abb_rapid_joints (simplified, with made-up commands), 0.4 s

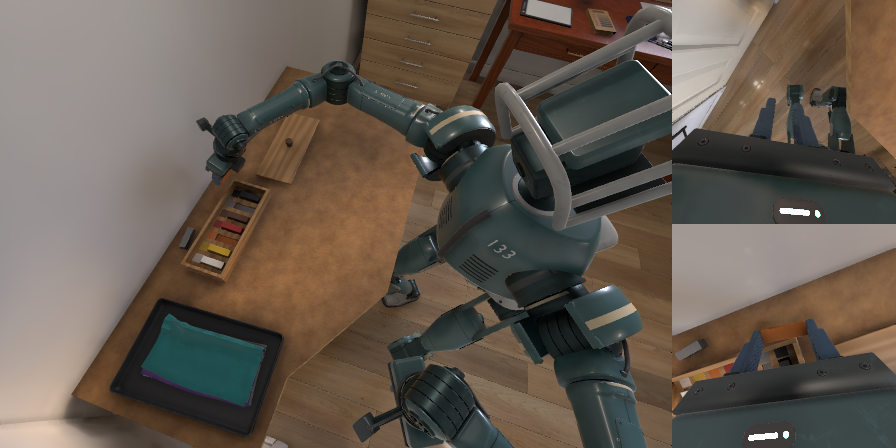R joints 92 58 -92 79 -109 81 -112, 574 -448 73, 26 -27 -93, -71 -70 0, 59. L joints 115 58 -94 121 -69 98 -126, 360 222 181, 0 0 -100, -18 -98 0, 24. Torso joints 290. Base. Camera 491 174 808, -20 -44 -88, -94 33 5
T_ROB_R: MoveAbsJ [91.6,57.7,-92.2,78.5,-109.4,80.9,-112.2], v10, fine, tool0;
T_ROB_R: g_MoveTo 59.4;
T_ROB_L: MoveAbsJ [115.0,57.8,-93.7,121.1,-69.3,98.2,-125.8], v10, fine, tool0;
T_ROB_L: g_MoveTo 24.4;
Set_torso [289.5];
Set_base [0.0,0.0,0.0];

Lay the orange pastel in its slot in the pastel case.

T_ROB_R: MoveAbsJ [94.1,54.3,-94.4,84.0,-109.8,89.5,-90.7], v150, fine, tool0;
T_ROB_R: g_MoveTo 57.1;
T_ROB_L: MoveAbsJ [115.1,57.8,-93.6,121.0,-69.2,98.3,-125.9], v10, fine, tool0;
Set_torso [288.6];
Set_base [0.2,0.2,0.0];
